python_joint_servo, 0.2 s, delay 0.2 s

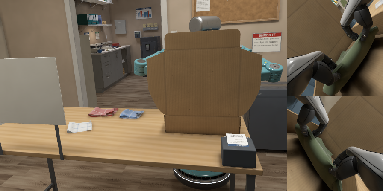R joints 93 32 -103 130 20 -84 91, 483 -61 91, 31 0 -95, 92 25 30, 1, tips 21 40 123, 20 58 125, 4 55 124. L joints 76 40 -86 132 16 -83 75, 486 92 88, 31 0 -95, -92 27 -30, 3, tips 16 -40 123, 22 -58 125, 5 -58 125. Torso joints 256. Base. Camera 1853 14 536, -93 -24 -27, -23 97 -7
right.servo_j([1.626, 0.559, -1.797, 2.267, 0.345, -1.468, 1.592])
right.gripper.move(0.001)
right.move_thumb(0.021, 0.040, 0.123)
right.move_index(0.020, 0.058, 0.125)
right.move_middle(0.004, 0.055, 0.124)
left.servo_j([1.326, 0.704, -1.493, 2.304, 0.273, -1.447, 1.302])
left.gripper.move(0.003)
left.move_thumb(0.016, -0.040, 0.123)
left.move_index(0.022, -0.058, 0.125)
left.move_middle(0.005, -0.058, 0.125)
torso.move(0.256)
base.move(0.000, 0.000, 0.000)

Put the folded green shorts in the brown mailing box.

right.servo_j([1.614, 0.552, -1.808, 2.287, 0.398, -1.479, 1.609])
right.gripper.move(0.000)
right.move_thumb(0.018, 0.061, 0.114)
right.move_index(0.020, 0.043, 0.119)
right.move_middle(0.005, 0.048, 0.121)
left.servo_j([1.304, 0.707, -1.490, 2.333, 0.324, -1.476, 1.309])
left.gripper.move(0.000)
left.move_thumb(0.018, -0.060, 0.114)
left.move_index(0.020, -0.041, 0.118)
left.move_middle(0.004, -0.050, 0.121)
